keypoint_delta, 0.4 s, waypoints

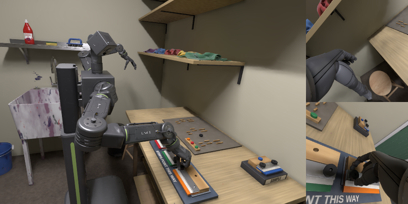R 162 503 618, 0 100 0, 99 0 -12, 5, tips -2 27 104, 27 51 105, 6 37 59, -9 35 52, -18 34 47. L -198 187 1510, 0 100 0, -92 0 -40, 81, tips 13 10 103, 18 -89 104, 3 -90 105, -11 -90 102, -24 -88 86. Base. Camera 559, 2 31 95, 100 -6 0

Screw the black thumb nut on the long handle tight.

R500500500505500499496500500t514510499i493488496m500500500r500500500l500500500 L500500500500500500500500500 B500500500
